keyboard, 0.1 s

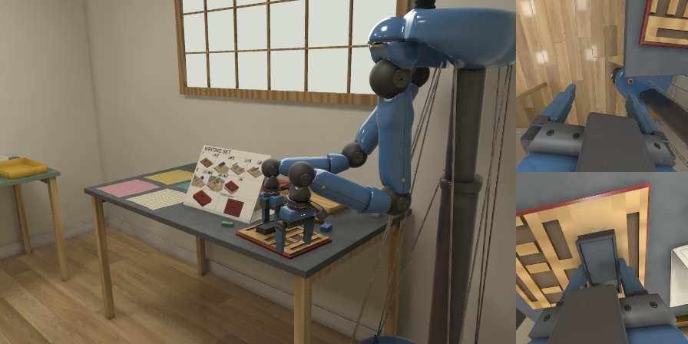R 44 614 1593, 0 100 0, -66 0 76, 58. L 98 530 1215, -9 99 13, 82 -1 57, 94. Base. Camera 654, 0 25 97, 100 2 0

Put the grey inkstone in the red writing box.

R> f2 x10
